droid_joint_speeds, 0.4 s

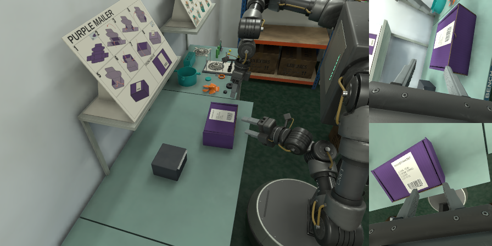R joints 98 17 -106 117 -66 -7 13, 458 -71 173, 12 16 -98, -6 -98 -17, 51. L joints -6 32 -71 144 58 -31 -98, 363 119 158, 89 -38 -26, -29 -4 -96, 59. Torso joints 786. Base. Camera 301 857 841, 30 -67 -68, -93 -37 -5

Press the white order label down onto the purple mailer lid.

[0.15, 0.32, 0.04, 0.23, -0.01, 0.04, 0.23, 0.45, 0.02, 0.02, 0.00, -0.01, 0.00, 0.00, 0.04, 0.46, 0.001, 0.000, 0.000, 0.000]
